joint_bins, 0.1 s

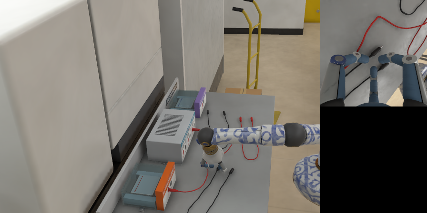R joints -56 66 -67 67 31 86 162, 562 145 36, -9 -46 -89, -93 -27 23, 24, tips 0 -20 133, 17 10 132, -17 10 132. Torso joints 509. Base. Camera 325 1571 1109, 28 -84 -47, -96 -28 -7

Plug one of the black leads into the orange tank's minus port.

128 128 128 128 128 128 128 43 128 128 128 128 128 128 128 128 128 128 128 128 128
